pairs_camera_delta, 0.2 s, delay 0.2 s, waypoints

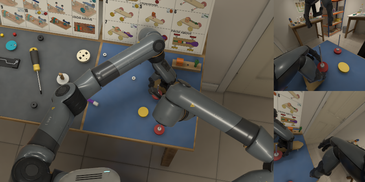R 171 65 1191, 0 35 94, 87 -46 17, 79, tips 17 -1 124, 28 94 125, 6 95 125, -13 40 67. L 84 2 1333, -24 68 70, -88 -45 14, 22, tips 17 -19 123, 26 -71 125, 6 -44 68, -13 -42 61. Camera 1289, 0 -36 -93

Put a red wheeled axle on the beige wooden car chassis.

R: position x=-10 y=+13 z=-5 rotation rx=-0.5 ry=+1.1 rz=+2.8 grip=+1 thumb thumb_x=+0 thumb_y=+0 thumb_z=+0 index index_x=+0 index_y=+0 index_z=+0 middle middle_x=+0 middle_y=+0 middle_z=+0 ring ring_x=+0 ring_y=+0 ring_z=+0 | L: position x=+15 y=+32 z=+0 rotation rx=+0.0 ry=+3.0 rz=+8.0 grip=-15 thumb thumb_x=+0 thumb_y=-4 thumb_z=+0 index index_x=-1 index_y=+5 index_z=-1 middle middle_x=+0 middle_y=+0 middle_z=+0 ring ring_x=+0 ring_y=+0 ring_z=+0
